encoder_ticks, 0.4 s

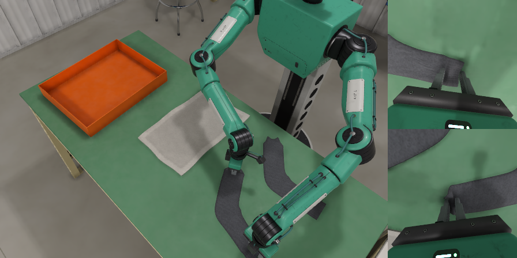R joints 74 -8 -94 63 -104 80 -48, 578 174 14, 1 1 -100, 85 52 2, 13. L joints 86 35 -116 45 109 -67 4, 752 448 14, 0 0 -100, 5 100 0, 38. Torso joints 657. Base. Camera 1133 555 1145, -40 -46 -79, -75 66 0
2889,1954,974,2767,862,2961,1498,13,3021,2452,726,2559,3285,1282,2089,38,657,0,0,2048

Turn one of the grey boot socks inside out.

2888,1935,974,2724,868,2961,1473,11,3019,2446,727,2568,3279,1283,2106,18,656,0,0,2048
